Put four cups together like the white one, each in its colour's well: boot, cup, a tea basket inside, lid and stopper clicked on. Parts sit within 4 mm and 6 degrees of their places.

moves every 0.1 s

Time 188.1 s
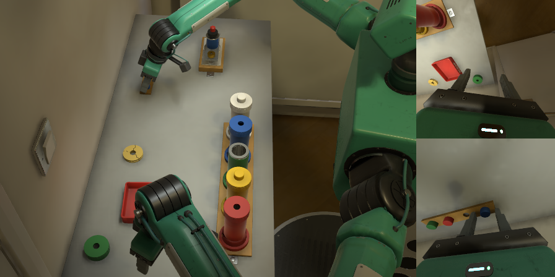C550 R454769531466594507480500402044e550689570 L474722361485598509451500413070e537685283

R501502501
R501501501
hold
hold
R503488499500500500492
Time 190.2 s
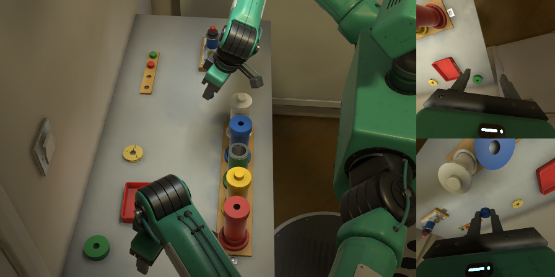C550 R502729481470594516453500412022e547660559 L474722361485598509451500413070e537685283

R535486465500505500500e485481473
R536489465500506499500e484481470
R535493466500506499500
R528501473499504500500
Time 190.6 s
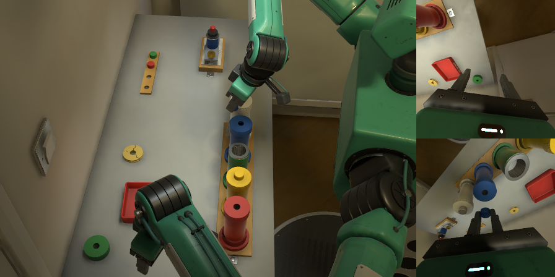C550 R519724464472594519445500417022e540651545 L474722361485598509451500413070e537685283

R519508482499503500500
R510510492
R504508498
R502505500
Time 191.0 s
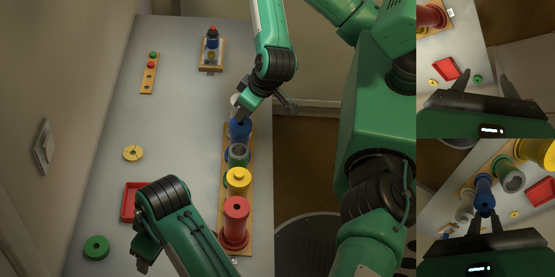C550 R522728461473594519443500418022e537651540 L474722361485598509451500413070e537685284

hold
hold
R501499501
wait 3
R501500501
hold
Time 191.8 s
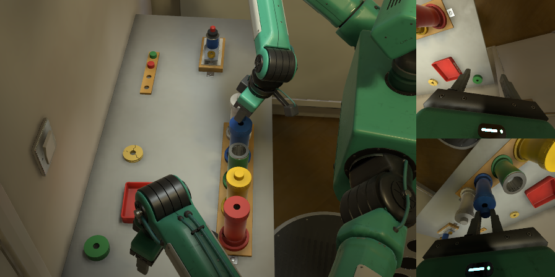C550 R522729461473594519443500418022e536652540 L474722361485598509451500413070e537685283

hold
R501499501
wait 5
R502504501
R502508501501500501500
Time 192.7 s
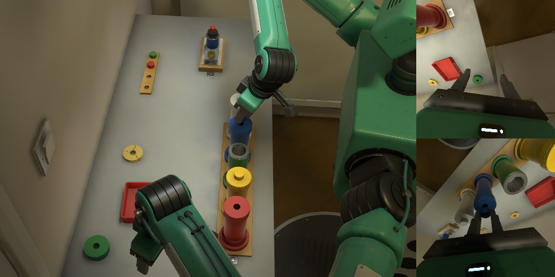C550 R523730461473594519443500418022e536652540 L474722361485598509451500413070e537685283

R501509501
R501506500
R501505501
R501503501
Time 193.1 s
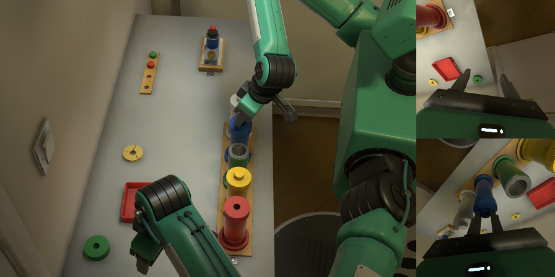C550 R523733461472594520443500418022e535654538 L474722361485598509451500413070e537685283

R501501501
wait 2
R501504501
R500508501
R500511502
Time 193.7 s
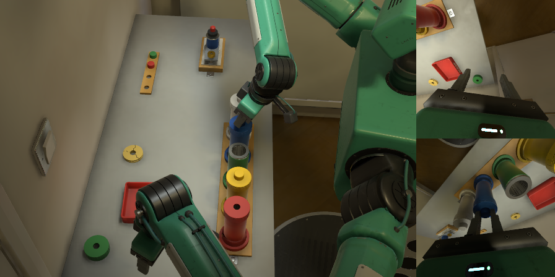C550 R522734461471594520443500418022e534654538 L474721361485598509451500413070e537685283

R499512502
R500512502
R500510502
R501503502
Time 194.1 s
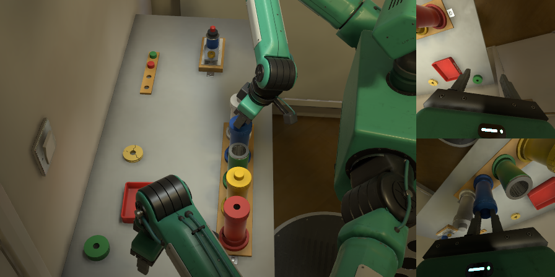C550 R522734461471594520443500418022e534655538 L474722361485598509451500413070e537685284

R502495501e503496502
R502487501e505493502
R502482500e506491503
R502487500e504493502
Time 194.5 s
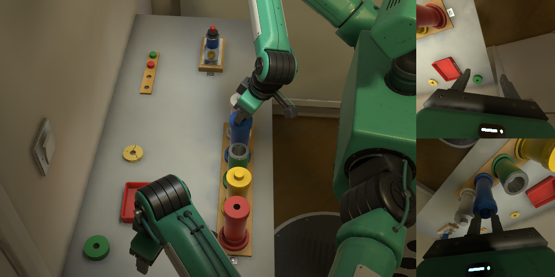C550 R522730461472594520443500418022e536652539 L474722361485598509451500413070e537685283

R502493500
hold
hold
hold
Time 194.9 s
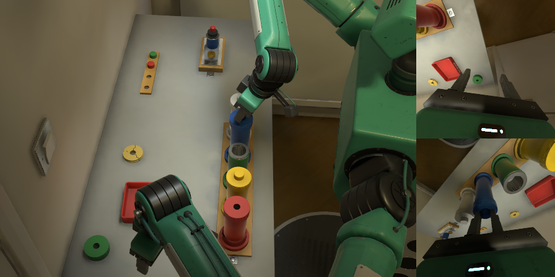C550 R522729461472594520443500418022e536651539 L474722361485598509451500413070e537685283

hold
hold
R501507501
R501514501
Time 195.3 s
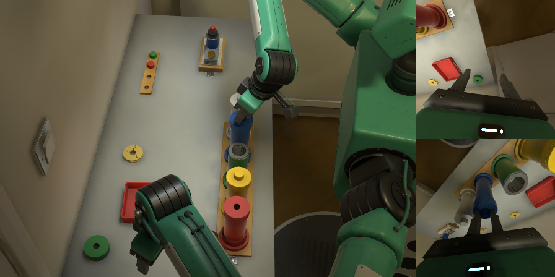C550 R522731461472594520443500418022e536652539 L474722361485598509451500413070e537685283

R501513501
R502508501
R502503500
hold
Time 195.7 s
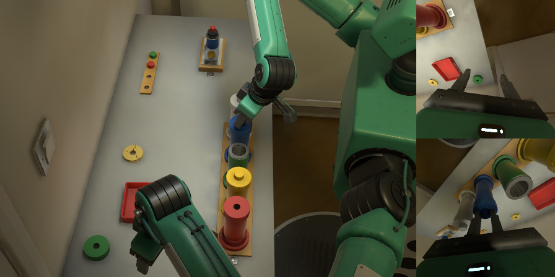C550 R522734461472594520443500418022e534654538 L474722361485598509451500413070e537685283

hold
hold
R501500501500500500513
hold
hold
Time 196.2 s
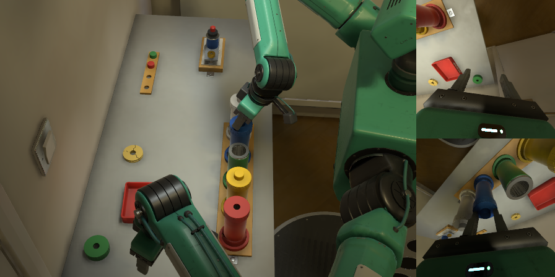C550 R522734461472594520443500418035e534654538 L474722361485598509451500413070e537685283

hold
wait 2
R499488503
R496476508
R488473521500502500500
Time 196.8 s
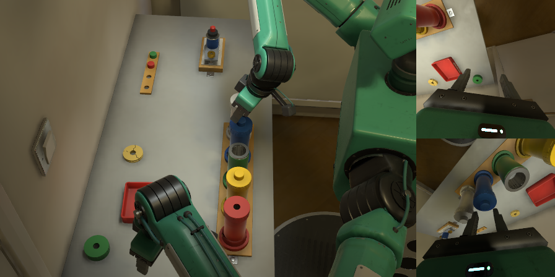C550 R521728463472594520443500418035e537652541 L474722361485598509451500413070e537685283

R479477534500503500500
R473486541499503500500e526505536
R471495544500503500509e523509533
R471502544500503500500e519514529
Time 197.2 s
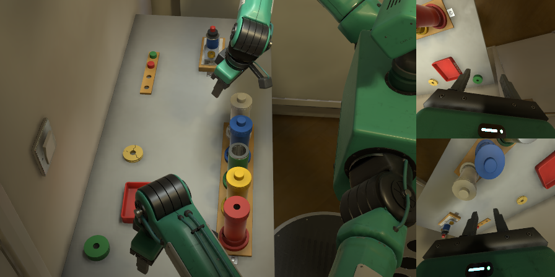C550 R508723481473594521439500421044e547654556 L474721362485598509451500413070e537685283

R472506543500504500500
R472509544500504501500
R472511544500503501500
R472512543500503500500
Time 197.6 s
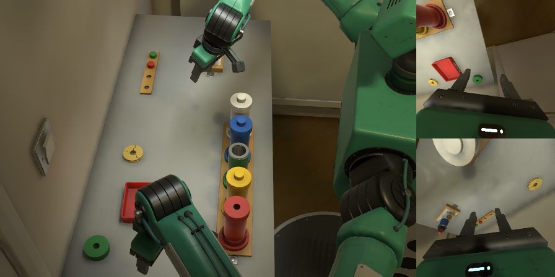C550 R495728500474594522435500424044e555662567 L474722361485598509451500413070e537685283

R472513542500503500500
R472513542501503501500e508512510
R472514542501503501500e506511508
R472514542500504501500e504512507
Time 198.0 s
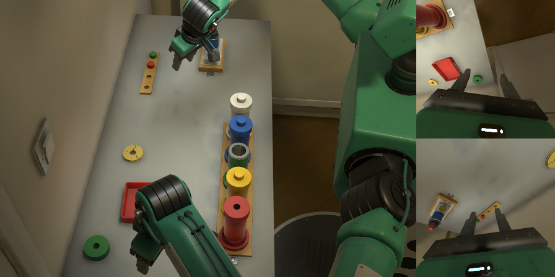C550 R482735519475594523431500427044e559668572 L474722361485598509451500413070e537685283

R473516542500504500500
R473517542500503500500
R472517541500503501500
R473518540500503501500
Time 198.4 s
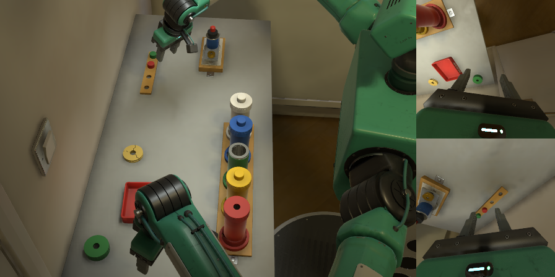C550 R469743538477594524427500431044e559674574 L474722361485598509451500413070e537685283

R473519539500503501500
R474522538500503501500
R476525536500503500500
R482524527
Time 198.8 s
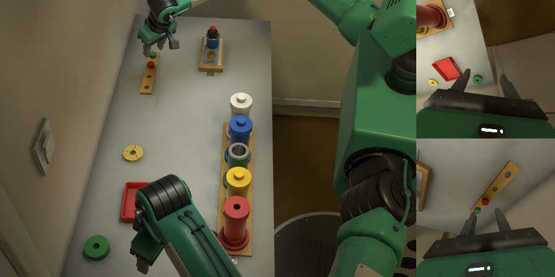C550 R458753554478594525424500435044e556681573 L474722361485598509451500413070e537685283

R488521516500501501500
R494515507e494505496
R499509502e494501496
R501503500e497501498
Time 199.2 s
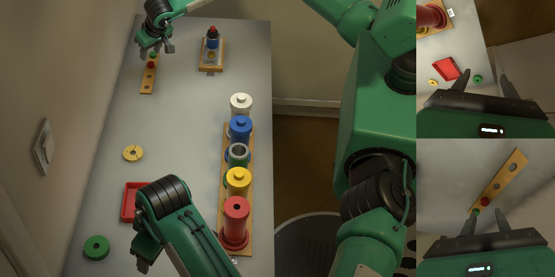C550 R456759557478594526424500435044e553683572 L474722361485598509451500413070e537685283

Re498503499
R501499500
hold
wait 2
R501499499
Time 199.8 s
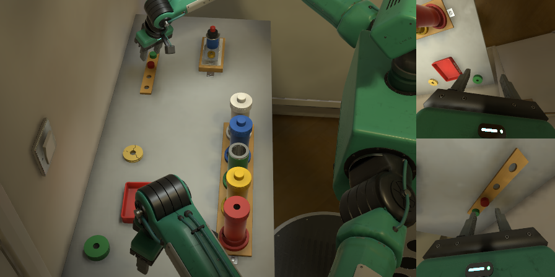C550 R456759557478594526424500435044e553684572 L474722361485598509451500413070e537685283

hold
hold
R501499500
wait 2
R501509500
R501519500
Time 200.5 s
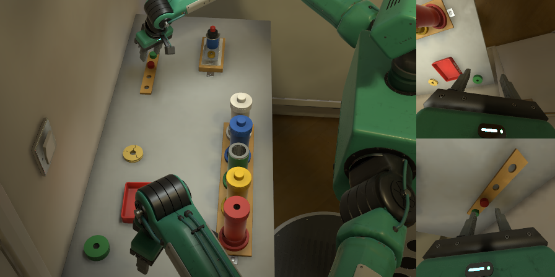C550 R456761557478594526424500435044e553685572 L474722361485598509451500413070e537685283

R501520501
R501515500
R501510500
R502506500501500500471
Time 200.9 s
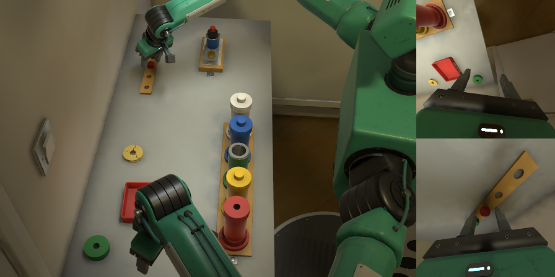C550 R456768557478594526424500435044e552688572 L474722361485598509451500413070e537685283

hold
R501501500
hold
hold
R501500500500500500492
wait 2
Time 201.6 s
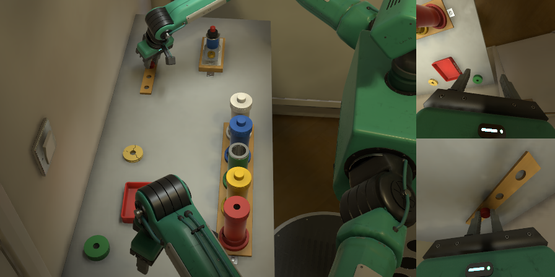C550 R456769557478594527424501435022e552688572 L474722361485598509451500413070e537685283

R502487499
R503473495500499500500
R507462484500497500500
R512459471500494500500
